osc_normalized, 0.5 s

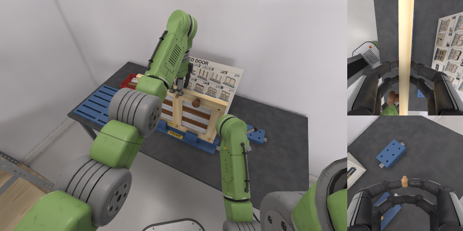R 418 -363 880, 19 -49 -85, -98 -15 -13, 8, tips 17 -12 130, 18 12 130, -18 4 130, -18 -5 130. L 618 -114 1057, 0 0 -100, 82 -57 0, 15, tips 18 14 145, 18 -17 146, -18 -17 145, -18 14 145. Base. Head -9 52. Camera 109 -13 1531, 61 -9 -79, -15 -99 0

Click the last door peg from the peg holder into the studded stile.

[-0.045, 0.417, 0.254, -0.447, -0.139, 0.255, 1.00, 0.000, 0.000, 0.000, 0.000, -0.002, 0.006, 0.000, 0.000, 0.000, 0.000, 0.000, 0.000, -0.003, 0.001, 0.000, 0.000, 0.000, 0.000, 1.00, 0.000, 0.000, 0.000, 0.000, 0.000, 0.000, 0.000, 0.000, 0.000, 0.000, 0.000, 0.000, 0.000, 0.000, 0.000, 0.000, 0.000]
